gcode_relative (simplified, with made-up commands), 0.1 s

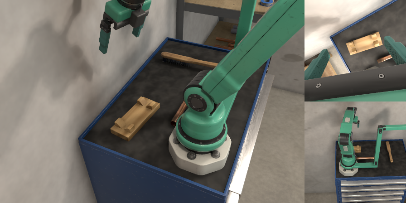R 251 -35 291, 35 -5 -94, -26 -96 -5, 110. Camera -130 529 667, 35 -66 -66, -90 -44 -3

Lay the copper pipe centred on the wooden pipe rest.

G4 P0
